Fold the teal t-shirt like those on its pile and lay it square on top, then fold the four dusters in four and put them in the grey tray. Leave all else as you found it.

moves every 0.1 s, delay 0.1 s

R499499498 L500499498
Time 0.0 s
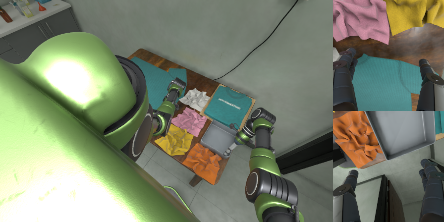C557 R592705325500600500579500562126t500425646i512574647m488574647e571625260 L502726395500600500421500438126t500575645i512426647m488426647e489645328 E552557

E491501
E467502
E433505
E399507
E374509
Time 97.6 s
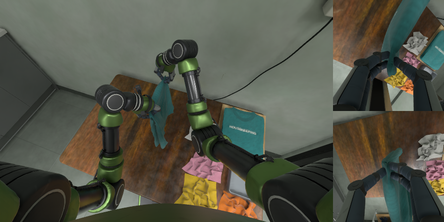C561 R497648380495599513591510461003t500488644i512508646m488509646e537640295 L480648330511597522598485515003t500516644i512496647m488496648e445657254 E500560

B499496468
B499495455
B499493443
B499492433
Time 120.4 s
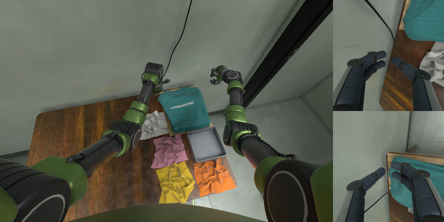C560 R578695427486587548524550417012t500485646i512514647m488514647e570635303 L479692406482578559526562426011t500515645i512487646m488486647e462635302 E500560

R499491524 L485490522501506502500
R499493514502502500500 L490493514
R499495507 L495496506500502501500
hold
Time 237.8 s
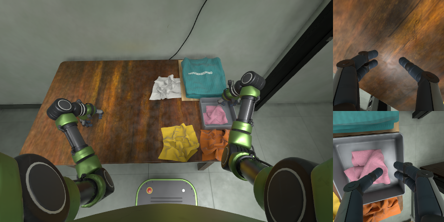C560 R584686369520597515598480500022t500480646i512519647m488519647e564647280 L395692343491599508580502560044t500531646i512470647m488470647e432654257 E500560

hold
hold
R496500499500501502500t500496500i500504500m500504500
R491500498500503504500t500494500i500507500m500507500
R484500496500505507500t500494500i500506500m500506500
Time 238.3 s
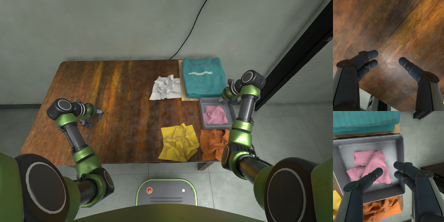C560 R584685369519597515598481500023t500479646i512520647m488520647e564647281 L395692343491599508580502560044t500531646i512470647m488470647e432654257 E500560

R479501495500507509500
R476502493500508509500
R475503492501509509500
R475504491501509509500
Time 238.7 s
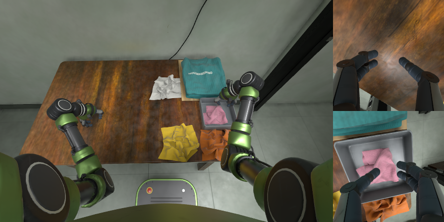C560 R578686368512598514599489494035t500473646i512525647m488525647e563648279 L395692343491599508580502560044t500531646i512470647m488470647e432654257 E500560

R476505490500509509500
R477507488499510509500
R478508487498510509500
R481509487498509508500
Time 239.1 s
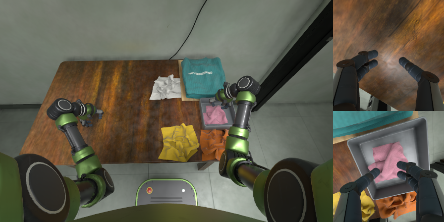C560 R570687365504599513599498484035t500473646i512525647m488525647e560650274 L395692343491599508580502560044t500531646i512470647m488470647e432654257 E500560

R485507489498508506500
R490505493
R495502496
hold
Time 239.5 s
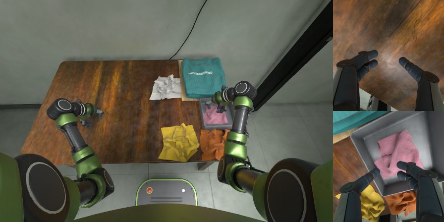C560 R564690362498599511597505474035t500473646i512525647m488525647e559652269 L395692343491599508580502560044t500531646i512470647m488470647e432654257 E500560

hold
hold
R500499499500503500500
R499499500500507500500
R498500500499511500500
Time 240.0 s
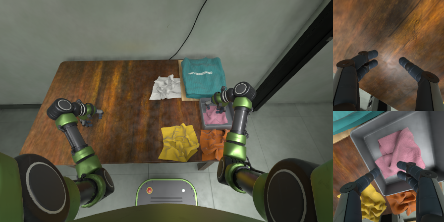C560 R564690361498599511596505472035t500473646i512525647m488525647e558652269 L395692344491599508580502560044t500531646i512470647m488470647e432654257 E500560

R497500501499515500500
R496500502499519500500
R496500502498521500500
R496501502498523500500
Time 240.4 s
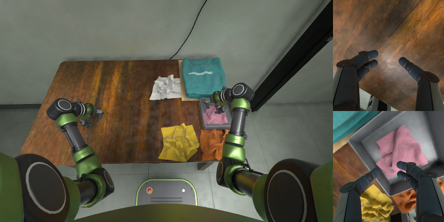C560 R563690362500600509589504455035t500473646i512525647m488525647e557653267 L395692344491599508580502560044t500531646i512470647m488470647e432654257 E500560

R496501502497523500500
R496501503498523499500
R496502503498523499500
R496502503498522499500
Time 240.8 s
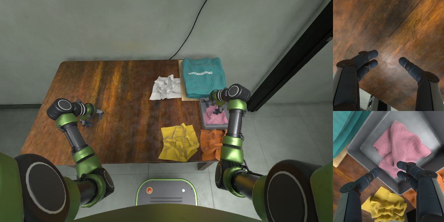C560 R562691363502600506575502434035t500473646i512525647m488525647e556653265 L395692344491599508580502560044t500531646i512470647m488470647e432654257 E500560

R496503503497521500500
R497503503497520500500
R497504503497520500500
R497504503497519500500
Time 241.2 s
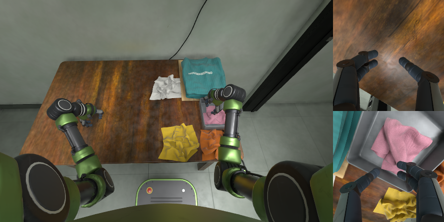C560 R561692364503600502560500420035t500473646i512525647m488525647e555653265 L395692344491599508580502560044t500531646i512470647m488470647e432654257 E500560

R497505503497519500500
R497507503496519500500
R498509504495519500500
R498511504495519500500
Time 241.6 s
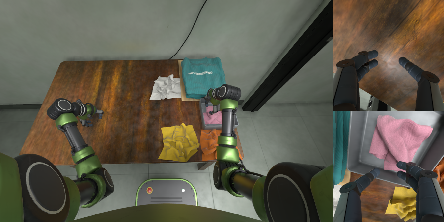C560 R560694365503600496540496408035t500473646i512525647m488525647e554653267 L395692344491599508580502560044t500531646i512470647m488470647e432654257 E500560

R498513504495517500500
R499515502496513499500
R500516501497509499500
R500517500
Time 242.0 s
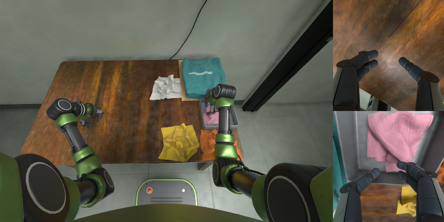C560 R559699366503600491524490403035t500473646i512525647m488525647e554652269 L395692343491599508580502560044t500531646i512470647m488470647e432654257 E500560

R500517500
R500517499
R500516499
R500514499
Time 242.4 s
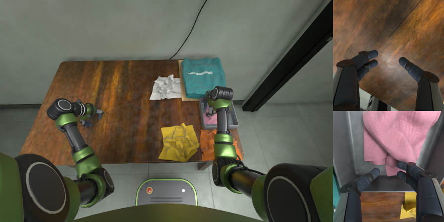C560 R559704367503599490522490403035t500473646i512525647m488525647e554652269 L395692343491599508580502560044t500531646i512470647m488470647e432654257 E500560

R500511499
R500507499
R500504499
hold
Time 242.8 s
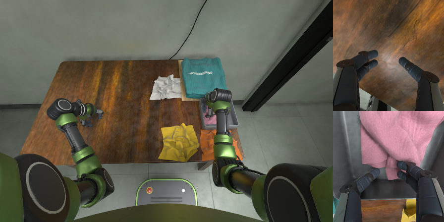C560 R559708366503599490523490403035t500473646i512525647m488525647e554652269 L395692343491599508580502560044t500531646i512470647m488470647e432654257 E500560

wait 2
R500501499
R500503499
R500504499
R500505499
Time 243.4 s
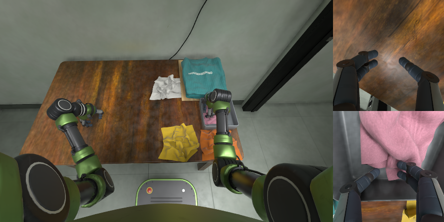C560 R559708367503599490522490403035t500473646i512525647m488525647e554652269 L395692343491599508580502560044t500531646i512470647m488470647e432654257 E500560

R501504499
hold
hold
hold
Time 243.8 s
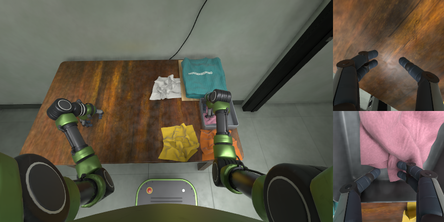C560 R559709367503600491523490403034t500474645i512525647m488525647e554652269 L395692344491599508580502560044t500531646i512470647m488470647e432654258 E500560

R500503499t500502501i500497500m500496500
R500503501t500504501i500495500m500495500
R500503502i500495500m500495500
R500503502t500505500i500495500m500495500
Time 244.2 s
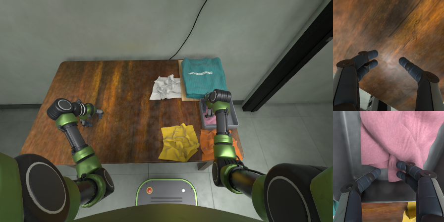C560 R559709367503600491523491403030t500476645i512523647m488523647e554652269 L395692344491599508580502560044t500531646i512470647m488470647e432654258 E500560

R500503501t500505500i500495500m500495500
R500503501t500505500i500495500m500495500
R500503501t500504500i500495500m500495500
R500502502t500504500i500495500m500494500
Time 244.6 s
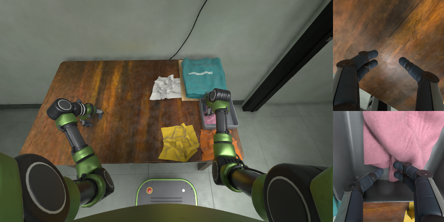C560 R559709369503600491523491403017t500482645i512517647m488517647e554652271 L395692344491599508580502560044t500531646i512470647m488470647e432654258 E500560

R500502502t500504501i500495500m500494500
R500502502t500504501i500495500m500494500
R500502502t500504501i500494500m500494500
R500502502t500505500i500494500m500494500
